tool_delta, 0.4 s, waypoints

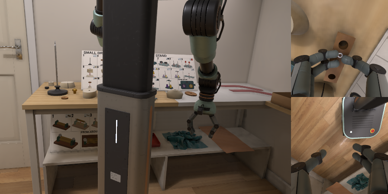R 263 384 855, 0 100 0, -89 0 45, 59, tips 0 -39 145, 12 38 146, -12 38 146. L -182 370 1451, 0 100 0, -47 0 88, 4, tips 0 12 129, 12 -10 130, -12 -7 130. Base. Camera 1151, 2 27 96, 100 -6 0

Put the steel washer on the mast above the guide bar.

R500500500500500500501t500500500i500500500m500500500 L500499496500500500498t500499500i500502500m500500500 B500500500
